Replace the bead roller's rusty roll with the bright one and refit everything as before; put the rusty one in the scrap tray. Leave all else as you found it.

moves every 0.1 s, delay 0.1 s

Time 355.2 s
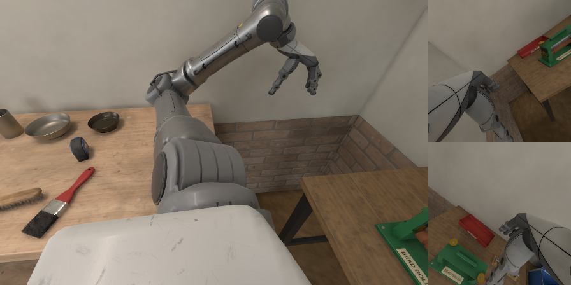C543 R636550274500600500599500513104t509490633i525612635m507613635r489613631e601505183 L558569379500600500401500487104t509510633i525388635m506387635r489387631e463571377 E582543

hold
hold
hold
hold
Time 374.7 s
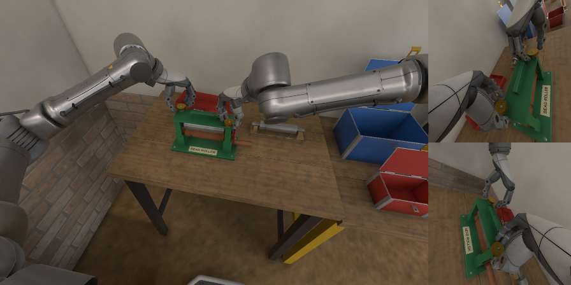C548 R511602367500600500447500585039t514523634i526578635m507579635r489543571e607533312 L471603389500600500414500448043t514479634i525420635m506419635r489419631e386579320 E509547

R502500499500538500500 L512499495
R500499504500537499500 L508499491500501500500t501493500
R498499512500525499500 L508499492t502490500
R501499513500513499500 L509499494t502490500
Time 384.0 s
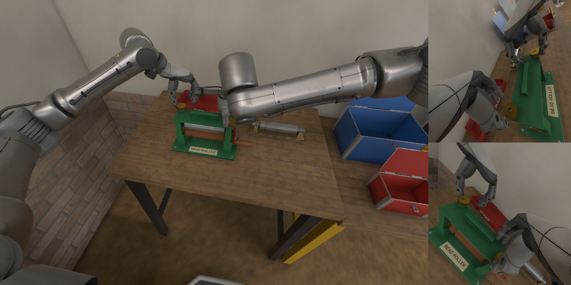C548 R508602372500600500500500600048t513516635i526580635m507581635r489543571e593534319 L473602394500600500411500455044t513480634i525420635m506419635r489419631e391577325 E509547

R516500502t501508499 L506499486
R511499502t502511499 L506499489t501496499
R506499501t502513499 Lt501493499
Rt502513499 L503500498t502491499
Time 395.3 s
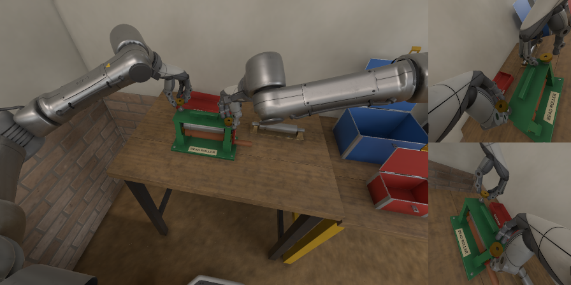C548 R511601368499600500467500595044t514521635i525581635m507581635r489544571e603533313 L469597388500600500426500433024t515471634i525431635m506431635r489436632e384575321 E509547

R500499499501517499500 L500499499500518500500t500488497
L502498499500513500500t500488497
R502499498 L503498498500506500500t500488497
R501498498500500500500 Lt500488497
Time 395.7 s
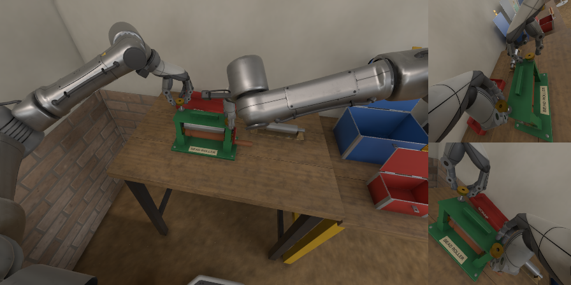C548 R512601368500600500499500600043t514521634i525581635m507581635r489544571e597533316 L470597388500600500411500454024t515471634i525431635m506431635r489436632e385573322 E509547

Lt500488497
Lt500488497m500504499
Lt500488497
R501500501 Lt500488497
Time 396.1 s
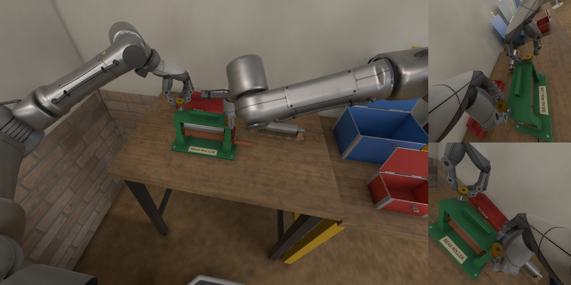C548 R511601368500600500500500600043t514521634i525581635m507581635r489544571e597533317 L470597388500600500411500455024t515471634i525431635m506431635r489436632e385573322 E509547

R500500508 Lt500488497
R500500514 Lt500488497
R504500510 Lt500488497
R509500505e504498498 Lt500488497
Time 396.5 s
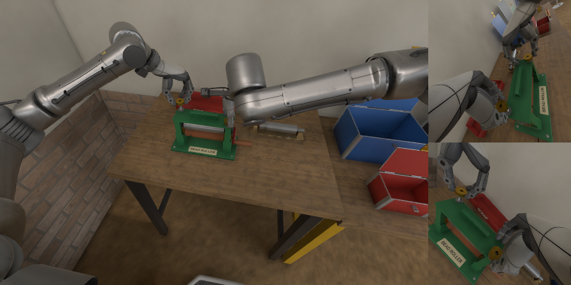C548 R511601371500600500499500600049t513516634i525581635m507581635r489544571e596534317 L470597388500600500411500455024t515471634i525431635m506431635r489436632e385573322 E509547

R511500504t502509500e506498497 L501499500t500488497
R509500504t502511500 Lt500488497
R508500505t502512499 Lt500488497
R505499505t502511499 Lt500488497
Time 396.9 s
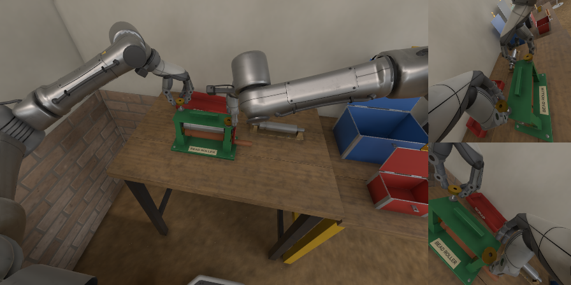C548 R514601373500600500499500600049t513516635i525581635m507581635r489544571e598533316 L470597388500600500411500455024t515471634i525431635m506431635r489436632e385573322 E509547

R502499505t502509499 Lt500488497
R500499505 Lt499488497
R498499505 Lt499488497
R496499505t500499500 Lt499488497
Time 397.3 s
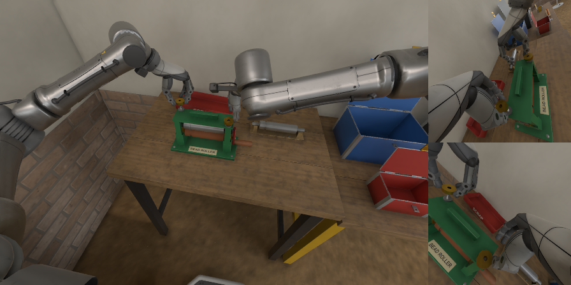C548 R516601376500600500499500600038t515526634i525581635m507581635r489544571e598533316 L470597388500600500411500455024t515471634i525431635m506431635r489436632e385573322 E509547

R494498505t500497500 Lt499488497
R492499504t499496500 Lt499488497
R491499502t499495501 Lt499488497
R490499499t499493501 Lt499488497
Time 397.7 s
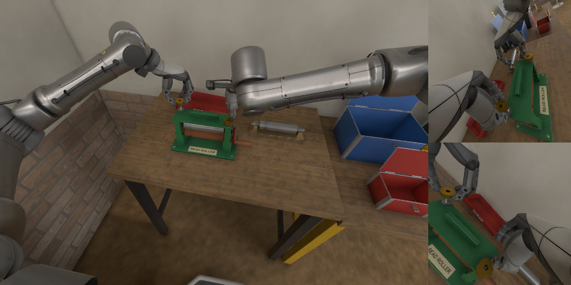C548 R513601379500600500499500600037t515527633i525581635m507581635r489544571e595533317 L469597388500600500411500455024t515471634i525431635m506431635r489436632e385573322 E509547

R488499497t499492501 Lt499488497
R487500496t498490501 Lt499488497
R489500494t498489501 Lt499488497
R491500492t498489501 Lt499488497i500507498
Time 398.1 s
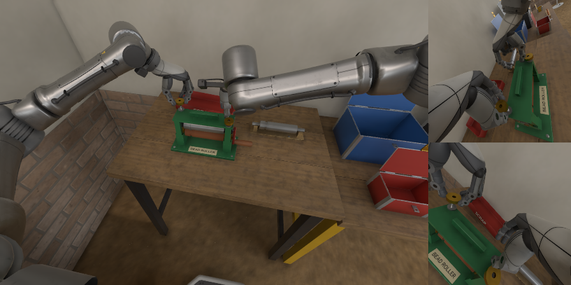C548 R509601379500600500499500600038t515527633i525581635m507581635r489544571e591534319 L470597388500600500411500455024t515471634i525431635m506431635r489436632e385573322 E509547

R493500491t498490501 Lt499488497
R496499491t498491501 Lt499488497
R499499491 Lt499488497m500505498
R501499491e499497500 Lt499489497
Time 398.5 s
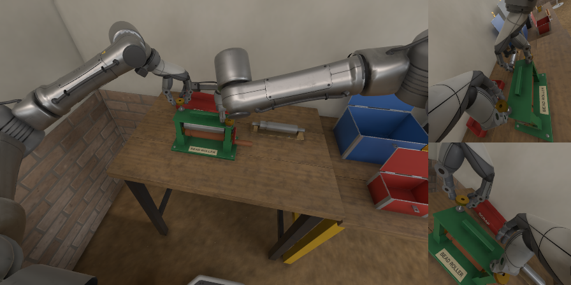C548 R505601376500600500500500600047t513517635i525581635m507581635r489544571e589534320 L470597388500600500411500455024t515471634i526431635m507431636r489436632e385573322 E509547

R504499492t500500499 Lt499488497
R506499494t501505499 Lt499488497
R508499494t501506499 Lt499488497
R509499495t501507500 Lt500488497
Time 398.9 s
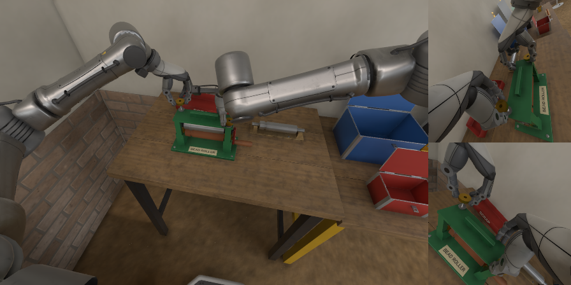C548 R506602373500600500500500600049t513515634i525581635m507581635r489544571e590533319 L470597388500600500411500455024t515471634i526431635m507431635r489436632e385574322 E509547

R508499498t501507500 Lt500488497
R505499500t501508500 Lt500488497
Rt502510499 L501499499t500488497
Rt502511499 Lt500488497
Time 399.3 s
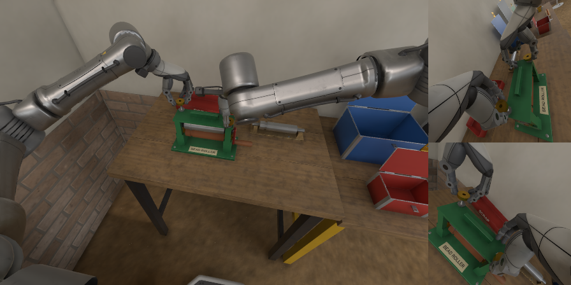C548 R508601372500600500500500600049t513515634i525581635m507581635r489544571e593533319 L470597388500600500411500455024t515471634i526431635m507431635r489436632e385574322 E509547

Rt502512499 Lt500488497
Rt502512499 Lt500488497
Rt502513499 Lt500488497
R507499496t502514498 Lt500488497
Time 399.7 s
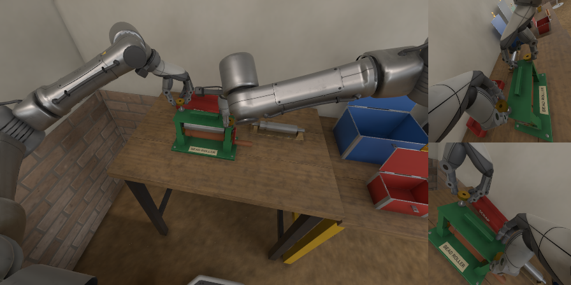C548 R508602372500600500500500600048t513516634i525581635m507581635r489544571e593533319 L470597388500600500411500455024t515471634i526431635m507431635r489436632e386574322 E509547

R514498487 Lt500488497
R514498486500507500500t502513498 Lt500488497
R508498492500518500500t501509499m500501501 Lt500488497
R501499497499524499500t500498500i500496500m500497500e479497508 Lt500488497i498507498
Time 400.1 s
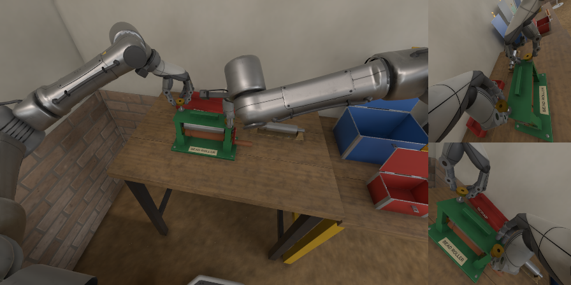C548 R511601368499600500504500600039t515526633i525581635m507581635r489544571e596533317 L470597388500600500411500455024t515471634i526431635m507431635r489436632e385574322 E509547

R499499499499526499500t499494501i500493500m500493500 Lt500488497
R499498499500520499500t499494501i500490500m500490500 Lt500488497
Ri500489500m500489500 Lt500488497
Rt500505500i500499500m500500499 Lt500488497
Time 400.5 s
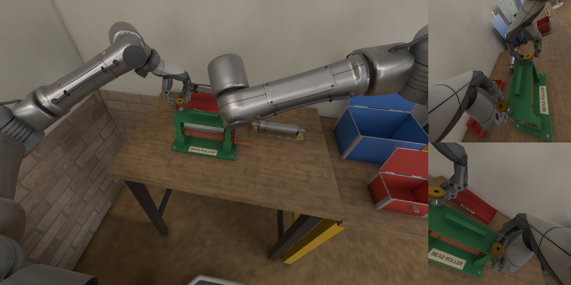C548 R512601367500600500537500593036t514523634i526574635m507574635r489544571e588532320 L470597388500600500411500455024t515471634i525431635m507431635r489436632e385573322 E509547

Rt501512498i500499499m500500499r500500498 Lt500488497
Rt501503500i500497500m500497500r500500501 Lt500488497
Ri500496500m500497501r500500501 Lt500488497
Ri500501500m500496500 Lt500488497
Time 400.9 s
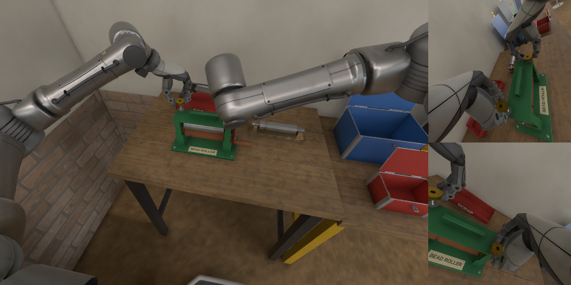C548 R511601367500600500538500592027t515527634i526570635m507571635r489544570e587532320 L470597388500600500411500455024t515471634i525431635m507431635r489436632e385573322 E509547

Rt501506499i500500499m500501499 Lt500488497
R501500499500490500500t501511498i499496499m500498499r500500497 Lt500488497
R501500499500474501500t501513497i499494498m500496498 Lt500488497
R501499499500464501500t500509498i499496499r500500497e532500488 Lt500488497
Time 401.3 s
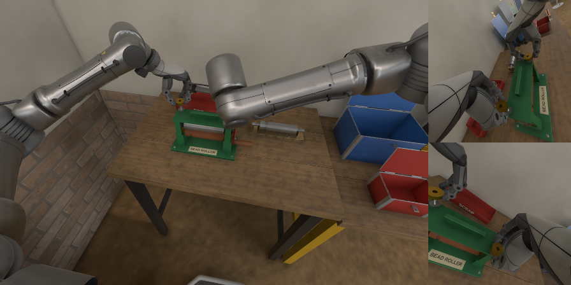C548 R511601367501600500533500595026t515528634i526569635m507570635r489544571e588532320 L470597388500600500411500455024t515471634i525431635m507431635r489436632e385573322 E509547

R502499499500461501500t500510498i499496499r500500497 Lt500488497
R501499499500460501500t500511498i499495499r500500497 Lt500488497
R501499499500460501500t500512497i499494498m500495498r500500497 Lt500488497
R501499499500460501500t500512497r500501497e519496489 Lt500488497
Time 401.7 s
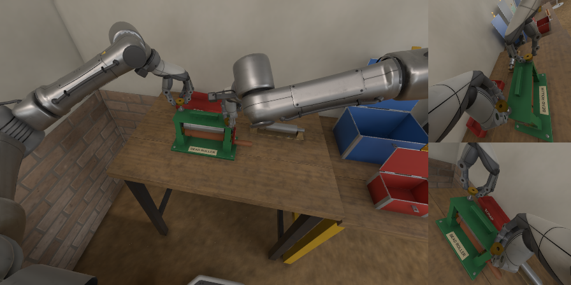C548 R511601368501600499477501597025t515528634i525569635m507569635r489544566e601533315 L470597388500600500411500455024t515471634i525431635m507431635r489436632e385573322 E509547

R501499499500460501500t500512497r500501497 Lt500488497
R501498499500468501500t500512497r500501497 Lt500488497
R501496500501482502500t500512497r500501497e501489497 Lt500488497
R501495500500493501500t500512497e499493499 Lt500488497
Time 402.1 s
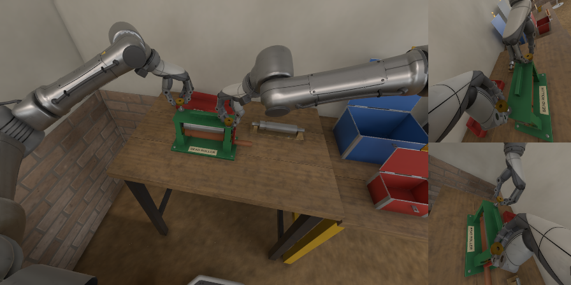C548 R511601367501600500429501570024t515529634i525569635m507569634r489545563e606529311 L469597388500600500411500455024t515471634i525431635m507431635r489436632e385573322 E509547

Rt500512497r500501498e499498500 Lt500488497
Rt500512497 Lt500488497
Rt500512497 Lt500488497
Rt500512497 Lt500488497
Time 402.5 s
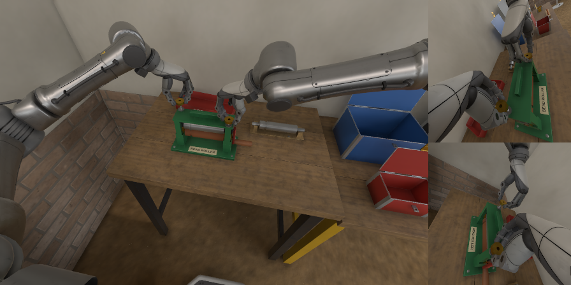C548 R511600368500600500425500566024t515529634i525569635m507569634r489546560e606527310 L469597388500600500411500455024t515471634i525431635m507431635r489436632e385573322 E509547

Rt500512497 Lt500488497
Rt499512497 Lt500488497
R501495499t499512497 L496495494t500488497
R501490499t499512497 L490490487t500488497
R503485495501502500500t499512497 L481490477t500488497
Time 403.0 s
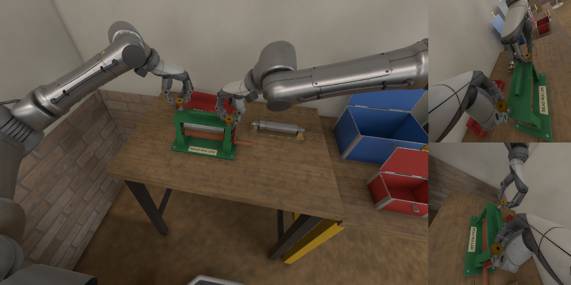C548 R511599368500600499425501566024t515529634i525569635m507569634r489546560e606526310 L469596387500600500411500455024t515471634i525431635m507431635r489436632e384573321 E509547

R506484488501505500500t499512497 L472495468t500488497
R511488478500510500500t499512497 L467501464t500488497
R516494468500514500500t499512497 L467507463t500488497
R520503462500516500500t499512497 L469515465t500488497
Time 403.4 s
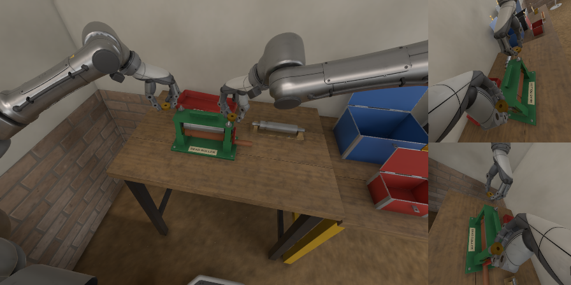C548 R514594363500600500431500572024t515529634i525569635m507569634r489546560e610524307 L458594376500600501411500455024t515471634i525431635m507431635r489436632e372570310 E509547

R520512462499517500500t499512497e519511488 L471523468499500500500t500488497e475502461
R518521466499517500500t499512497 L475531472t500488497
R515529470499517500500t499512497 L479539477t500488497
R512535476499517500500t499512497 L484543482t500488497
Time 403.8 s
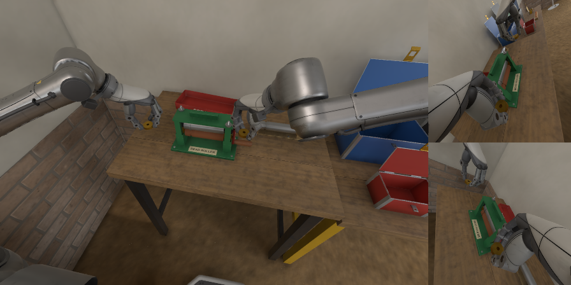C548 R522599348500600500451500587024t515529634i525569635m507569634r489546560e619529302 L445604362501600501411501454024t515471634i525431635m507431635r489436632e359571293 E509547

R510540482500517499500t499512497 L489546487t500488497
R507542486500517499500t498512497e494538510 L494546491t500488497
R505543490500517500500t498512497e489538510 L497545495t500488497
R503543493500516500500t498512497 L499538496t500488497
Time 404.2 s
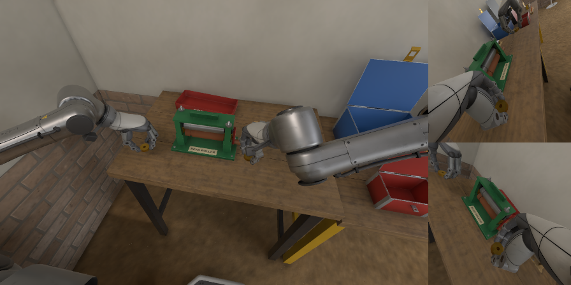C548 R526615340500600500475500597024t515529634i525569635m507569634r489546560e620545304 L439625357500600500411500455024t515471634i525431635m507431635r489436632e356578283 E509547

R502541495499516499500t498512497 L500528498t500488497
R502535497500512499500t498512497 L500518499t500488497
R501527498500506500500t498512497 L501510499t500488497
R501518498500502500500t498512497e495512501 L501505498t500488497
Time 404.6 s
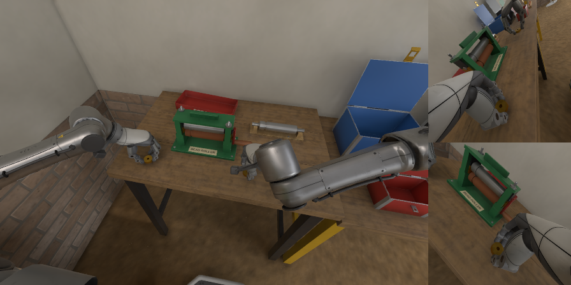C548 R527633338500600500498500600024t515529634i525569635m507569634r489546560e615562306 L439638356500600500411500455024t515471634i525431635m507431635r489436632e358585280 E509547

R501511499t498512497i500494499 Lt500488497
R500506499t498512497 Lt500488497i500507498
Rt498512497 Lt500488497
Rt498512497 Lt500488497
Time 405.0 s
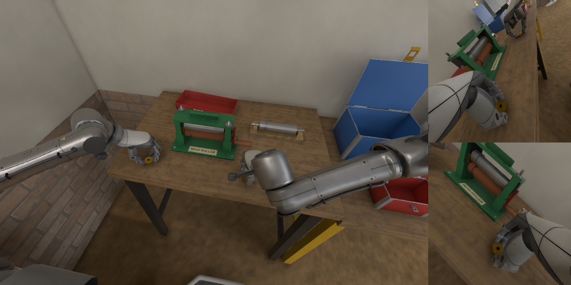C548 R527639338500600500499500600024t515529634i526569635m507569634r489546560e613566307 L439639356500600500411500455024t515471634i525431635m507431635r489436632e358586280 E509547

Rt498512497 Lt500488497
Rt498511497 Lt500489497m500504499
Rt499505499i499497499m500498499 L500500499500500500500t500495499i499503499m500502499
R501499499t500499500i500501500m500501500 L500499499t500501500i500499500m499500500
R501498499 Lm500499500r500499500
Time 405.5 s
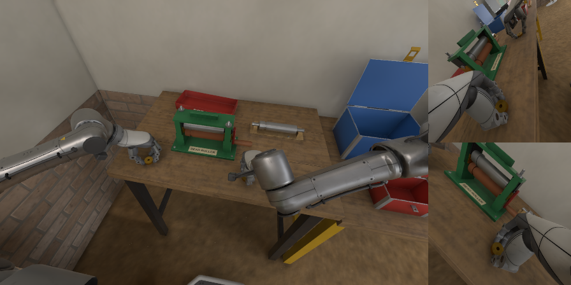C548 R527639338500600500499500600025t515528634i526569635m507570634r489546560e613566307 L439639356500600500411501455025t515472634i525431635m507431635r489436632e358586280 E509547

Ri500501500m500501500 L501498499i500499500m500499500
R500497499t500499500i500501500m500501500 Lt500501500i500499500r500498500
Ri500502500m500502500 L501497498t500501500i500498500m500498500r500498500
R501490499t499495500i500506500m500506500r500499501 L500489498500501500500t499505500i500495500m500494500r500494500
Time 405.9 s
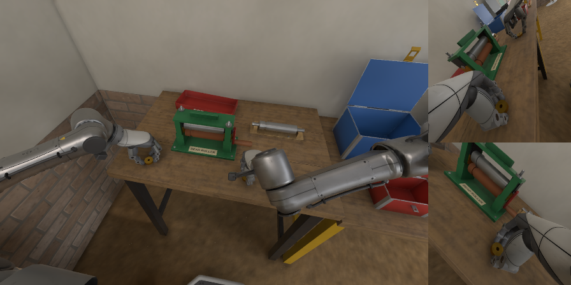C548 R527638338500600500499500600028t515527634i526571635m507571635r489546560e614566307 L439639356500600500411500455028t515474634i525429635m506429635r489434632e358586280 E509547

R501478499t499497500i500506500r500498508 L500478499500502500500t499504500i500494500m500494500r500492500
R500465500500501500500t501505500i499498500m500497500r500497511 L500465501500507500500m500496500r500492500
R498454502500503500500t501509499m499496500r500499509e498466506 L499455505500514500500t499503500i500495500m500496500r500490500
R495449505500504500500t502525493i498487497m499488496r500500502e494459508 L497451511500518500500t500502500
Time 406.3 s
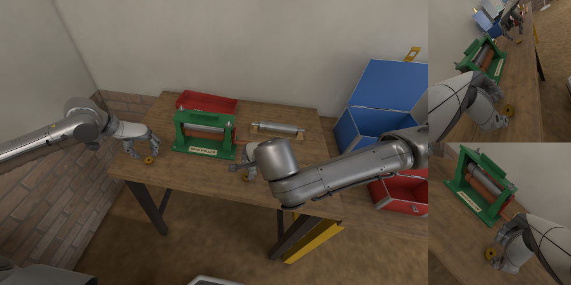C548 R527627339500600500501500600031t515527634i526574635m507574635r489543569e614560307 L439628357500600500408500462038t514477634i525423635m507423635r489426632e357580282 E509547

R492449508500504500500t500500501i500499500m500500501r500500501 L495452518500519500500t500500501
R487452513500504500500t499501500i500498500m500499500 L492457527500520500500t500499500
R483455518500504500500t500513496i499492498m500493498r500500499 L490464535500520500500t500499500i499500500
R478460524500503500500t499496501i500502501m500501501r500500501e475469512 L489473541500519500500
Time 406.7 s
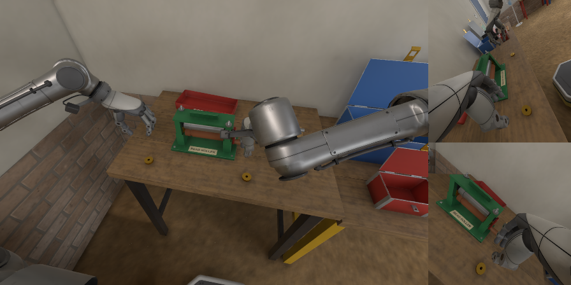C548 R522606344500600500507500600018t516535633i525568635m507569634r489543571e610544311 L435609366500600501401501490042t514478634i525420635m507420635r489420632e359570294 E509547

R475467529500503500500 L488482543500519500500
R471474532500504500500 L489489538500516501500
R468481534501504500500 L492495529500512501500
R466487535501504500500 L496498516500507501500
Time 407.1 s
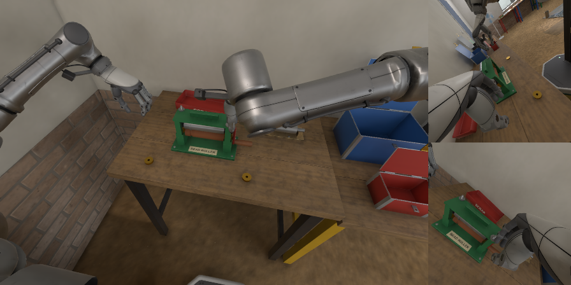C548 R510593357500600499512501599023t515531634i525570636m507571635r489543571e598533316 L431603383501600500401501516041t514478634i524420635m507420635r489420632e372569310 E509547

R466493536501503500500 L499498505
R467498536502503500500e458502512
R468504535502504500500e458505510
R476513526
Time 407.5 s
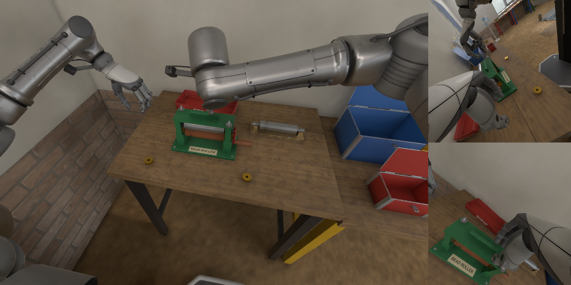C548 R495591373500600499517501598024t515531634i525571636m507571635r489543571e580532322 L430602386501600500402501520041t514478634i524420635m507420635r489420632e376569315 E509547

R490524513501501501500
R499527503
R503522499t500501500i500499500m500499500
R502513498t501504500i500495500m500496500
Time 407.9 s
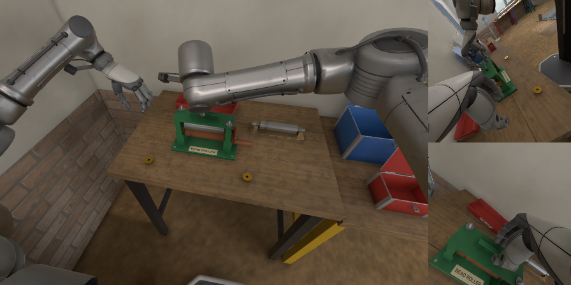C548 R490600378500600499519501598024t515531634i525571636m507571635r489543571e571538324 L430602386500600500402500520041t514478634i524420635m507420635r489420632e376569315 E509547

R500505498501500500500t501505500i500494500m500495500
Ri500494500m500495500
R501500499t501504500i500494500m500495500
Rt501504500i500494500m500495500
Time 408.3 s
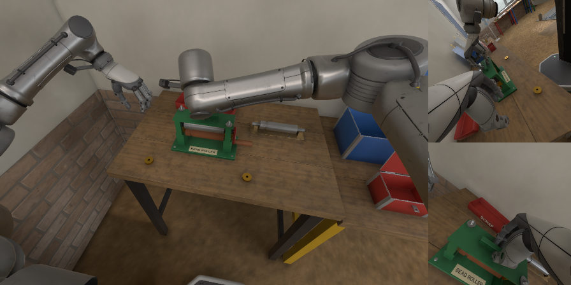C548 R490602378500600500519500598013t516535634i525564636m507565636r489543571e571540325 L430602386500600500402500520041t514478634i524420635m507420635r489420632e376569315 E509547

Rt500499500i500493500m500495500
Ri500498499m500494500
Rt500503499i500496498m500499499
Rt503526491i497487494m499491494r500500498
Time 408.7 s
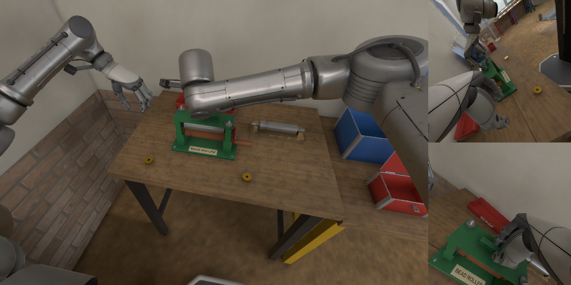C548 R490602378500600500519500598010t516534634i526561636m507560636r489543571e571540325 L430602386500600500402500520041t514478634i524420635m507420635r489420632e376569315 E509547

Rt506544478i495478490m498482488r500500497
Rt508552468i493473486m498476485r500500497
Rt508550469i493472486r500500497
Rt508550469r500500497
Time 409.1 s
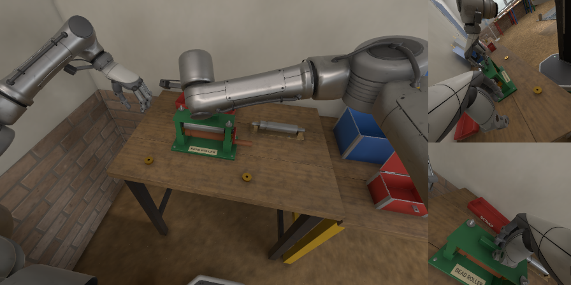C548 R490603378500600500519500598005t517538634i527560636m508560635r489543568e571540325 L430602386500600500402500520041t514478634i524420635m507420635r489420632e376569315 E509547

Rt508549469r500500497
R501498499t508550468r500500497
R501493499t508550468r500501497
R501488499t508550469r500501497
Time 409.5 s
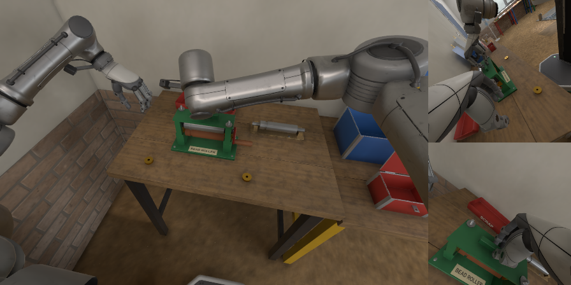C548 R490602378500600500519500598005t517538634i527559636m507560635r489543564e571540325 L430602386500600500402500520041t514478634i524420635m507420635r489420632e376569315 E509547

R501484499t508549469i492472485r500501497
R501482498t508549469r500501498e499487499
R500478498t508549469e498487499
R500478498t508549469r500502499e499490499
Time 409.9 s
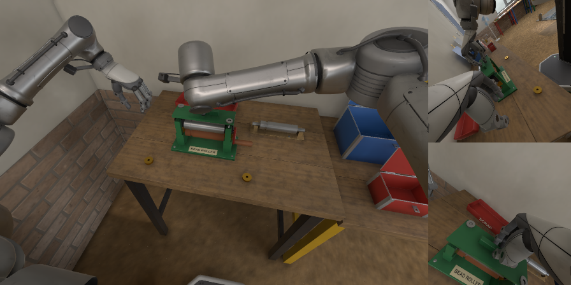C548 R491599378500600500519500598005t517538634i527560636m507560635r489545561e571537324 L430602386500600500402500520041t514478634i524420635m507420635r489420632e376569314 E509547

R501480499t508549469e499491499
R501482499t508549469
R501488498t508549469
R501494498t508549469
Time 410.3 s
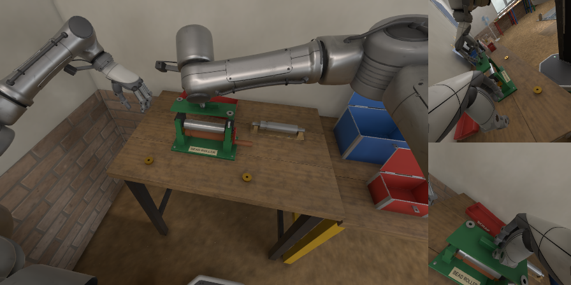C548 R490591378500600500519500598005t517538634i527560636m507560635r489547560e571533323 L430602386500600500402500520041t514478634i524420635m507420635r489420632e376569315 E509547

Rt508549469
Rt508549469
R500495496t508549469
R499490487t508549469
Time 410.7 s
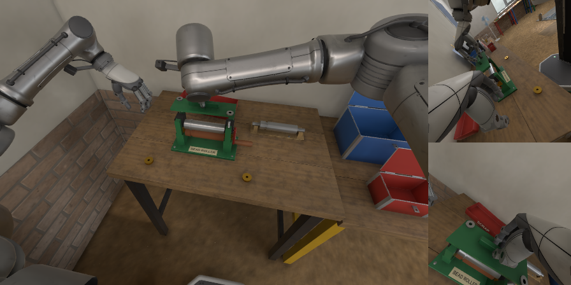C548 R491591378500600500519500598005t517538634i527560636m507560635r489547560e571533323 L430602386500600500402500520041t514478634i524420635m507420635r489420632e376569315 E509547

R497486475t508549469
R494492461t508549469
R492503453501501500500t508549469i492471484e495501501
R492516454t508549469e493508502
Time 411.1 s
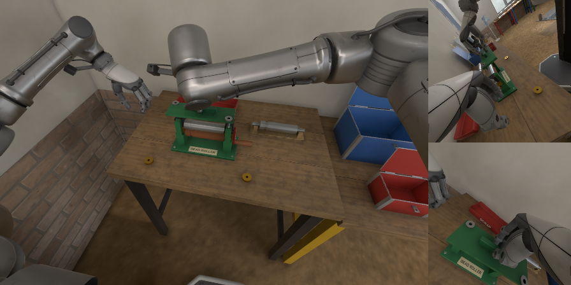C548 R488589366500600501520499598005t517538634i527560636m507560635r489547560e572531323 L430602386500600500402500520041t514478634i524420635m507420635r489420632e376569315 E509547

R493528460t508549469e490515503
R495539469500500500500t508549469e492525504
R497544477t508549469e490530503 L501499499
R498548483t508549469e491532503 Le504504503
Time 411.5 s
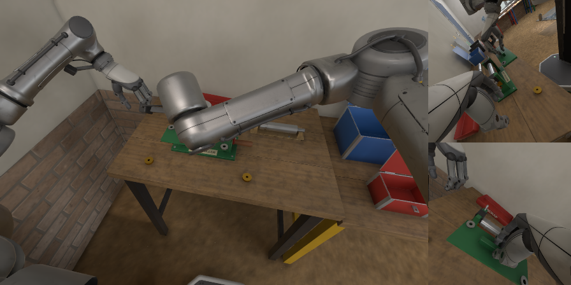C548 R485603351499600502520498598005t517538634i526560636m507560635r489547560e570538324 L430602386500600500402500520041t514478634i524420635m507420635r489420632e376569315 E509547

R499548488500500500500t508549469e491533502
R499545492t508549469e494532500
R500544494t508549469e494531499
R501534497t508549469e497525498
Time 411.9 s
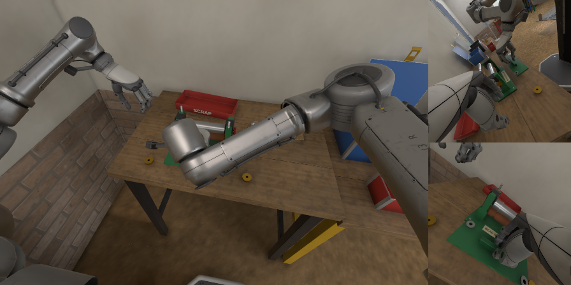C548 R484625347500600502520498598005t517538634i526560636m507560635r489547560e566552325 L430603386500600500402500520041t514478634i524420635m507420635r489420632e376570315 E509547

R501523498t508549469e498518498
R501513498t508549469e498510499
R501506498t508549469e497504500
R501501499t508549469e499501500
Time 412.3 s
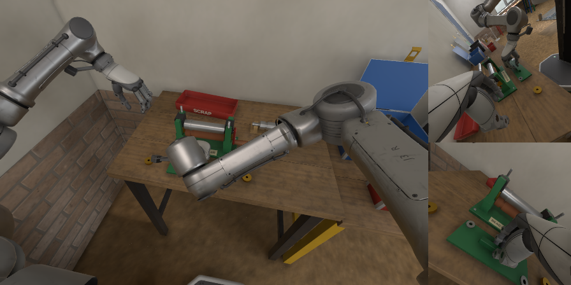C548 R484636346500600502520498598005t517538634i526560636m507560635r489547560e565560324 L430603386500600500402500520041t514478634i524420635m507420635r489420632e376569315 E509547

R501497499t508549469e499500500
Rt508549469e499500500
Rt508549469
R501499499501501501500t505537482i495479490m498483490 L503497498
Rt501512497i498494498m499495498 L510491497
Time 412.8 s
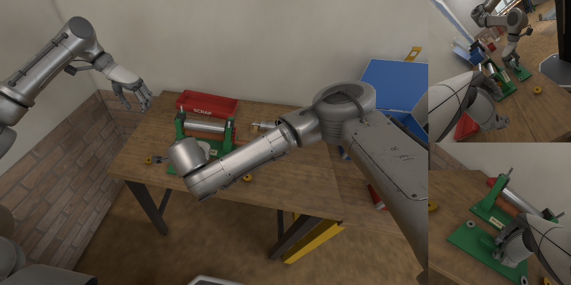C548 R484637347500600502520498598005t517538634i526560636m507560635r489547560e565561324 L430603386500600500402500520041t514478634i524420635m507420635r489420632e377570315 E509547

R501498499500500500500t500499500i501500500m499500500 L520486496500501500500
Ri501501500m499501500 L533486494
R501498498t500500499m500501499 L543489492
R501497498i500501499 L547492491
